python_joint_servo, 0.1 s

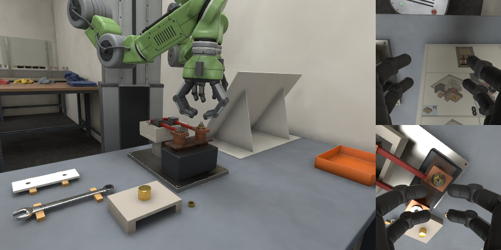R joints -30 10 27 79 114 154 97, 470 26 148, 0 0 -100, 68 73 0, 22, tips 19 -19 131, 18 19 131, -18 18 131, -18 -19 131. L joints -2 -54 48 123 110 160 33, 250 190 168, 0 -1 -100, -20 98 0, 72, tips 18 44 146, 18 -44 147, -18 -44 147, -18 44 147. Torso joints 816. Base. Camera 948 -262 271, -86 45 -25, 46 89 5
right.servo_j([-0.522, 0.168, 0.464, 1.380, 1.998, 2.692, 1.701])
right.gripper.move(0.022)
right.move_thumb(0.019, -0.019, 0.131)
right.move_index(0.018, 0.019, 0.131)
right.move_middle(-0.018, 0.018, 0.131)
right.move_ring(-0.018, -0.019, 0.131)
left.servo_j([-0.038, -0.947, 0.835, 2.154, 1.914, 2.794, 0.579])
left.gripper.move(0.072)
left.move_thumb(0.018, 0.044, 0.146)
left.move_index(0.018, -0.044, 0.147)
left.move_middle(-0.018, -0.044, 0.147)
left.move_ring(-0.018, 0.044, 0.147)
torso.move(0.816)
base.move(0.000, 0.000, 0.000)

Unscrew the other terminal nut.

right.servo_j([-0.522, 0.180, 0.420, 1.400, 2.024, 2.661, 1.771])
right.gripper.move(0.020)
right.move_thumb(0.019, -0.017, 0.131)
right.move_index(0.018, 0.018, 0.131)
right.move_middle(-0.018, 0.017, 0.131)
right.move_ring(-0.018, -0.018, 0.131)
left.gripper.move(0.073)
left.move_thumb(0.018, 0.044, 0.147)
left.move_index(0.018, -0.044, 0.146)
left.move_middle(-0.018, -0.044, 0.146)
left.move_ring(-0.018, 0.044, 0.146)
